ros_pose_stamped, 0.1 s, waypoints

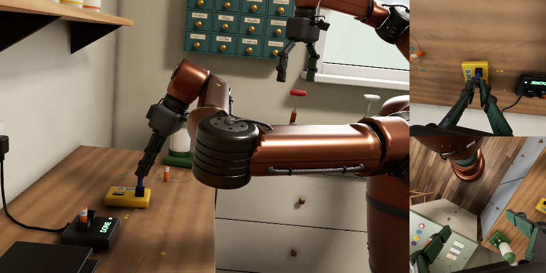R 510 13 342, 0 0 -100, 0 100 0, 138. L 634 460 103, 33 19 -93, -50 86 0, 13. Camera -209 1097 444, 69 -69 -22, -69 -72 9
right_pose: {position: {x: 0.5100, y: 0.0134, z: 0.3424}, orientation: {x: -0.001, y: -1.000, z: -0.001, w: 0.001}}
right_gripper: {position: 0.1380}
left_pose: {position: {x: 0.6339, y: 0.4605, z: 0.1030}, orientation: {x: -0.256, y: 0.947, z: 0.049, w: 0.186}}
left_gripper: {position: 0.0125}

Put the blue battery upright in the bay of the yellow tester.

right_pose: {position: {x: 0.5102, y: 0.0135, z: 0.3427}, orientation: {x: -0.001, y: -1.000, z: -0.001, w: 0.000}}
left_pose: {position: {x: 0.6340, y: 0.4604, z: 0.0950}, orientation: {x: -0.256, y: 0.948, z: 0.049, w: 0.183}}
left_gripper: {position: 0.0000}
